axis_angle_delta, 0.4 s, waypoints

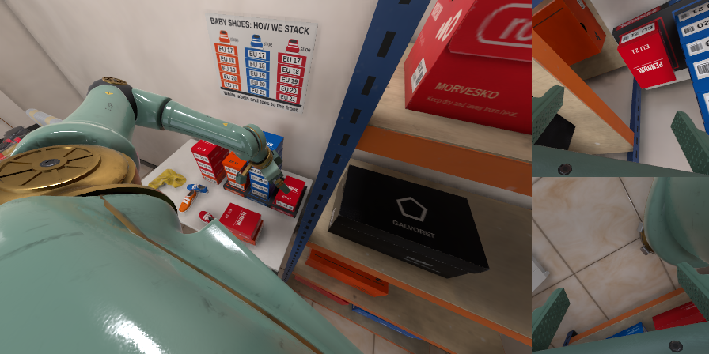R 26 -310 561, 0 1 -100, 1 100 1, 110. L 407 271 1035, 41 -20 -89, 42 91 -1, 110. Base. Head 41 50. Camera 86 50 1506, 48 42 -77, 65 -76 0

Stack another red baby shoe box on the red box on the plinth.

right position: 0.0 0.0 0.0
left position: -8.8 4.6 -9.0; rotation: 0.01 -0.01 -1.00 28.3
base: 0.0 0.0 0.0
